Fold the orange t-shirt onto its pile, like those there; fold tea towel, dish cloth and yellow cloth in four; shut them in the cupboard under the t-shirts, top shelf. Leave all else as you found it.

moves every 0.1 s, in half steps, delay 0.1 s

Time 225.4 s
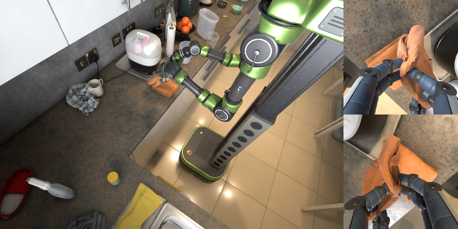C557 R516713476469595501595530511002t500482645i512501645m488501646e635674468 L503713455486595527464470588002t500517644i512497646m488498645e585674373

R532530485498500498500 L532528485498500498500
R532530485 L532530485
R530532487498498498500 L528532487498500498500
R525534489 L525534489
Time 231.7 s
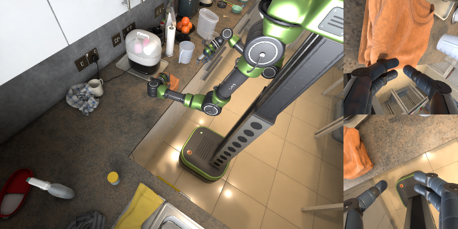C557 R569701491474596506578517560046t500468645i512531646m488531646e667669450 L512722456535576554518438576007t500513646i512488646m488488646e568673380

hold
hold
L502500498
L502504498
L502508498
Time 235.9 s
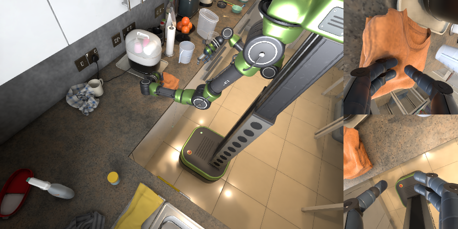C557 R570701492474596506578517560046t500468645i512531646m488531646e667669450 L501726463534577554518438577012t500515646i512486647m488486647e555669386

L500506500
L500510500
L502512498
L502512498
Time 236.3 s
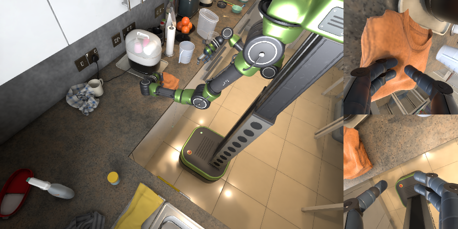C557 R569701492474596506578517560046t500468645i512531646m488531646e667669450 L501727463534577554518438577012t500515646i512486647m488486647e554669386

L502512498
L502512500i500499500
L502514500i500498500
L502516500
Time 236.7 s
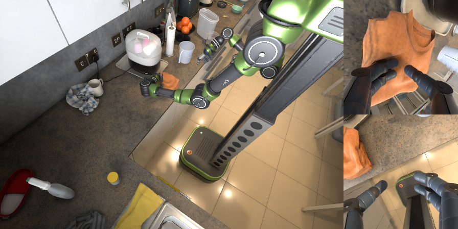C557 R570701492474596506578517560046t500468645i512531646m488531646e667669450 L501729463534577554518438577010t500515646i512488646m488486647e554668387

L502516500i500496501
L502496500i500494502
hold
Li500492503m500496501
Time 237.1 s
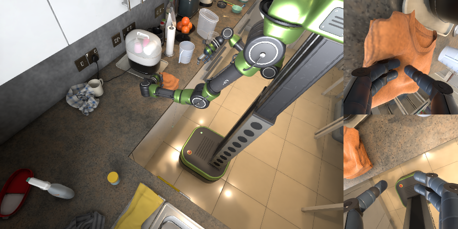C557 R570701492474596506578517560046t500468645i512531646m488531646e667669450 L501730463534577554518438577009t500515646i512490645m488488646e553668387

Li500493502
Li500493502
Li500493502m500498501
L504498498t500502500i500491502m500496501
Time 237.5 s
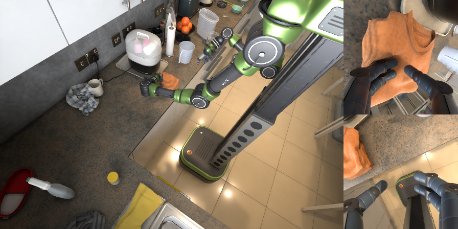C557 R570701492474596506578517560046t500468645i512531646m488531646e667669450 L501729463534577554518438577011t500515646i512487646m488486647e553668387

L506490501502500498500i500491502m500495500
L508478505i500491502
L511466509502502500500
L516460516500502502500i500495501m500499500
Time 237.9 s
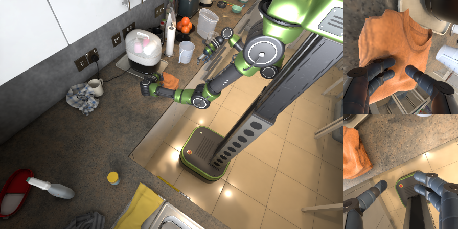C557 R569701492474596506578517560046t500468645i512531646m488531646e667669450 L501727464534576555518438576018t500517646i512481647m488482647e554669387

L525466525498504504500i500500499m500502500
L533476534497504506500i500505499
L538486540497506508500
L539492545495506508500i500504499
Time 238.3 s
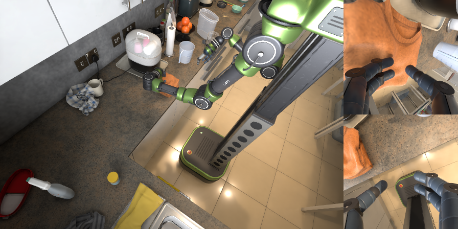C557 R570701492474596506578517560046t500468645i512531646m488531646e667669450 L506722468533578553521439577018t500517646i512481647m488483647e558670387

L539496545495506508500
L540502543495506508500
L536510538497504508500i500501500
L533522530497504506500
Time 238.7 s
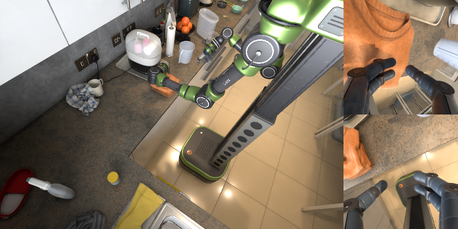C557 R569701492474596506578517560046t500468645i512531646m488531646e667669450 L512722476532581549527443578016t500517646i512483646m488484647e561670388

L528536521
L519540514
L511538507
L504526502
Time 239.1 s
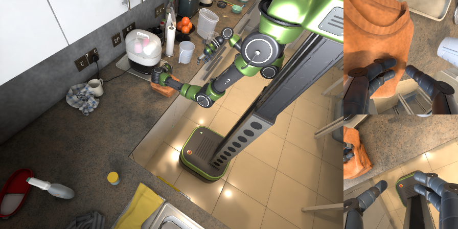C557 R570701492474596506578517560046t500468645i512531646m488531646e667669450 L516728480531582548529444578016t500517646i512484646m488484647e561670390

L502514498
hold
hold
Li500497502
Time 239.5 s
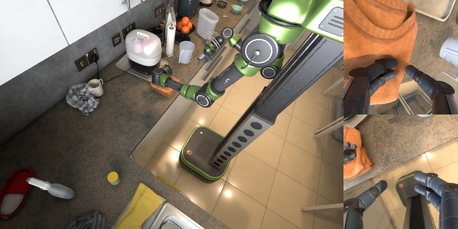C557 R570701492474596506578517560046t500468645i512531646m488531646e667669450 L517730480531582548529444578014t500517646i512487646m488485646e561670391

Li500496502
L502498500t500502500i500493502m500496501
L504492500i500492502
L504482498t500502500i500492502m500495501
L506472497500500502500i500493502
L513468493i500494501
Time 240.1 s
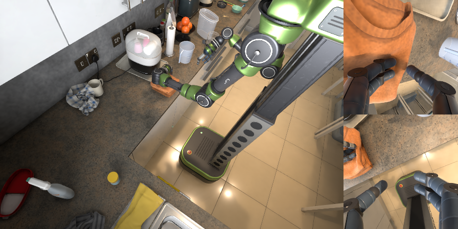C557 R570701492474596506578517560046t500468645i512531646m488531646e667669450 L517729481530582548529444578019t500519646i512483647m488482647e561670390

L521472488m500501500
L530480483i500502499
L537490478i500504499
L539496478i500504499
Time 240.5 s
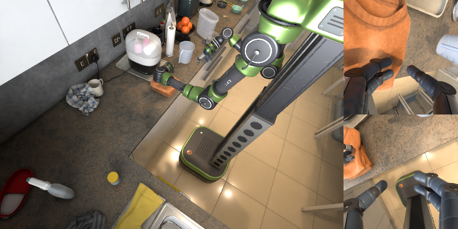C557 R570701492474596506578517560046t500468645i512531646m488531646e667669450 L520724479530583547529445578022t500519646i512478648m488481647e566671387

L536506480
L530516483
L519528488
L513534493
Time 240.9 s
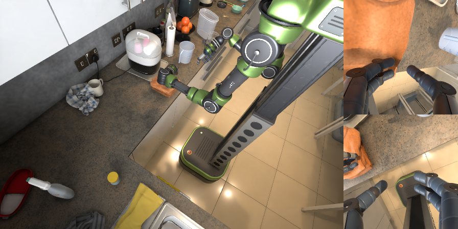C557 R570701492474596506578517560046t500468645i512531646m488531646e667669450 L526725476530583548529445578020t500519646i512481647m488482647e571673383

L506532497
L502522498
hold
hold
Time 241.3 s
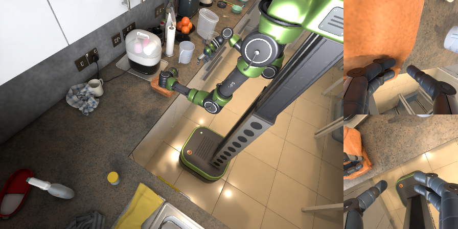C557 R569701492474596506578517560046t500468645i512531646m488531646e666669450 L527730475530583548529445578018t500519646i512484646m488484646e571673383

Li500496502m500497501
Lm500496501
Li500495502m500495501
R500498500 L502498498t500505500i500488502m500489501
R498492502504498502500 L502482496i500487502m500488501
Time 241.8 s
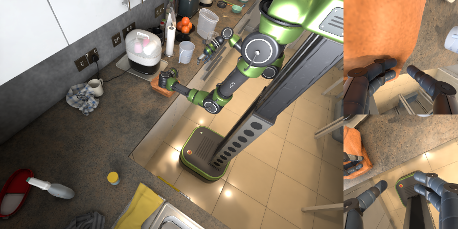C557 R570701492474596506578517560046t500468645i512531646m488531646e667669450 L527730475530583548529445578017t500519646i512485645m488485646e571673383

R494486503509496507500 L499460494498500502500i500486502m500488501
R489476507515492512500 L493436487497500506500i500489502m500490501
R485470510517490514500 L488418483498502514500m500496501
R483468512519490514500 L486414478500502520500i500503500m500503500
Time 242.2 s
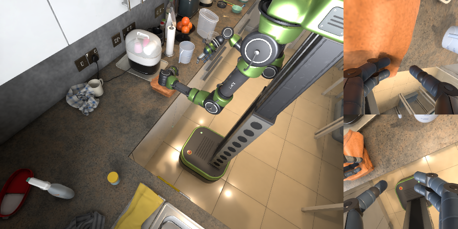C557 R568699493470595510576517563046t500468645i512531646m488531646e667669450 L526725474529584547530446578034t500524646i512472647m488473647e573673382

R478466514520490516500 L484418478499502528500i500506499m500505500
R476466514520490516500 L481422476498500534500
R474466515520490516500 L479428476498502538500m500503500
R474468515520492516500 L477430473498502540500
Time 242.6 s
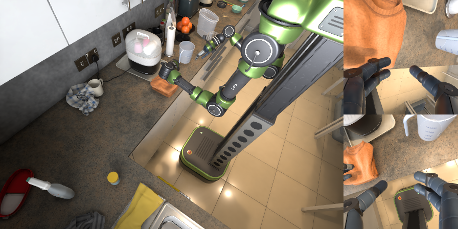C557 R564693495461590519570516569046t500468645i512531646m488531646e667669450 L523710470515588546539452579031t500524646i512475647m488475647e576674379

R476468515522492517500 L477432473497502542500
R476468514520492516500 L475436473497502542500
R476468514520492516500 L473440475497504542500
R474470513519492514500 L471446475497504542500
